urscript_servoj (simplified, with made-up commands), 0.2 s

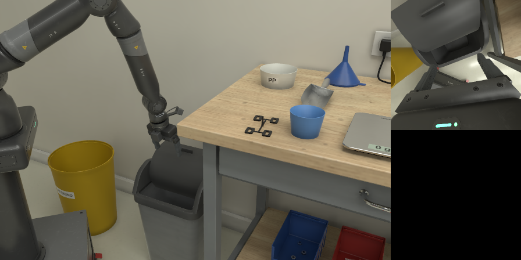R joints 7 54 12 111 -11 4 -28, 601 64 629, 20 16 -97, 62 -78 0, 99. Camera 377 -1177 1325, 23 87 -44, 96 -27 -2
servoj([0.1253, 0.9462, 0.2160, 1.9388, -0.1989, 0.0633, -0.4873])
rq_move(26)

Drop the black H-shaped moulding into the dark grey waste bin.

servoj([0.1211, 0.8279, 0.2030, 1.9654, -0.1418, 0.1464, -0.4214])
rq_move(39)
